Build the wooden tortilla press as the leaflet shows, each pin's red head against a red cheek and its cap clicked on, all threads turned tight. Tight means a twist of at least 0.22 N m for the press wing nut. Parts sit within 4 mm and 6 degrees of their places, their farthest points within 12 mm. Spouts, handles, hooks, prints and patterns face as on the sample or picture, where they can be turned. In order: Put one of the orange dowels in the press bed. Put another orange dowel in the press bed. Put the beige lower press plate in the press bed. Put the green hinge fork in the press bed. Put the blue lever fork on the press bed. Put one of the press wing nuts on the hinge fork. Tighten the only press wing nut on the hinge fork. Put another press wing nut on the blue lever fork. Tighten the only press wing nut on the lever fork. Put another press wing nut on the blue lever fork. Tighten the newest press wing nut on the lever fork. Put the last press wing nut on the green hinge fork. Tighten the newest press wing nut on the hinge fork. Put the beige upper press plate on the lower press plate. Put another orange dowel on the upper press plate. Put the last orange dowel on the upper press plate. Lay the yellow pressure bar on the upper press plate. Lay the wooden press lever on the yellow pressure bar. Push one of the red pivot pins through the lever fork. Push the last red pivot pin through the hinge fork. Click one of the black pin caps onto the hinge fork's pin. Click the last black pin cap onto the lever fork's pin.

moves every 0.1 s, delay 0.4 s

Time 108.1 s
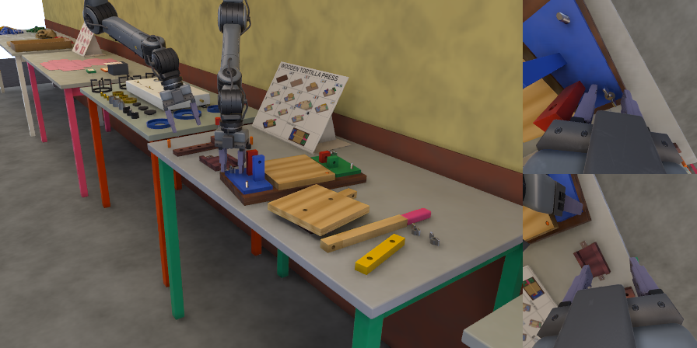C522 R439610616527596488407522470070e360529679 L477636589500600500403500523046e475529662

hold
L500500500500500500465
hold
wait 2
L500500500500511500500
L500500499500531500500
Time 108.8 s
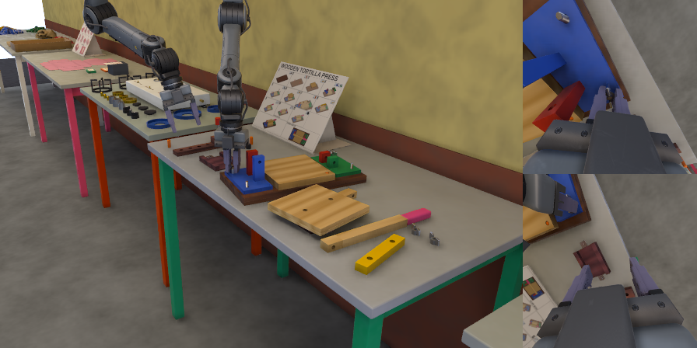C522 R439610616527596488407522470070e360529679 L477636589500600500403500523016e475529662

L500500499500544500500
L500500499500547500500
L500500500500537500500
L500500500500518500500
L500500500500506500500
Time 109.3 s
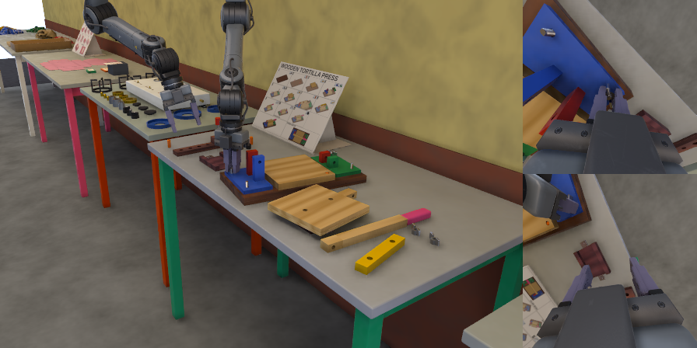C522 R439610616527596488407522470070e360529679 L477636589500600500415500552016e478529662

hold
hold
L500500500500502500514
hold
hold
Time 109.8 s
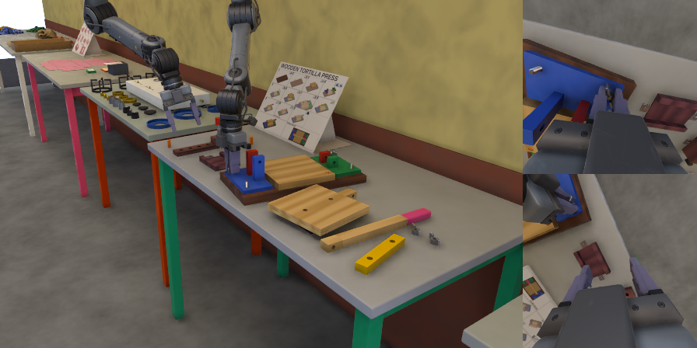C522 R439610616527596488407522470070e360529679 L477636589500600500443500582016e484528661

hold
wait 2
L501495500
L500486500e499504513
L500478500
L499473501
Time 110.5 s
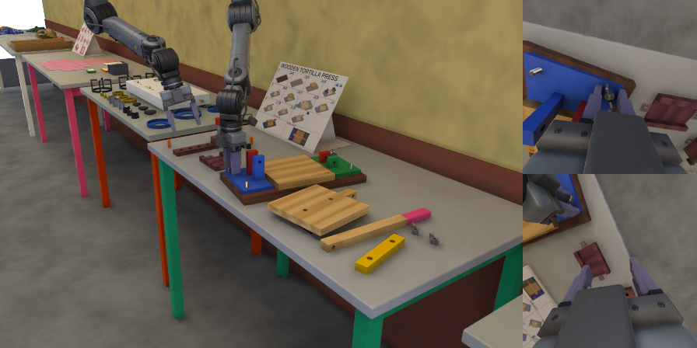C522 R439610616527596488407522470070e360529679 L477636589500600500444500583030e484528661

L501468500
L500465500
L500468500
L500476500
L500485500
